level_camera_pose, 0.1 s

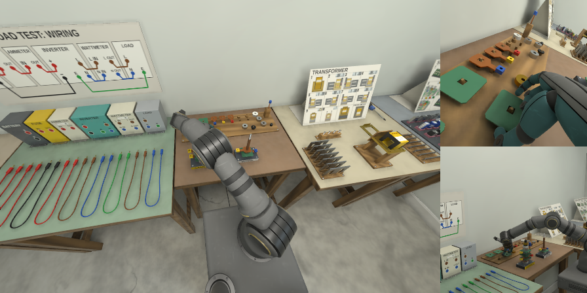R -86 600 576, -6 92 38, 99 0 16, 39, tips 12 4 97, 13 75 97, 5 36 62. Base. Head -10 52. Camera 613, 0 79 61, 100 0 0
R478650394494592538599500516039t500500500i500500500m500500500 B500500500 E500500

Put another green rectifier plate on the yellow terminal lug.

R478650394494592538599500516027t501508494i500491495
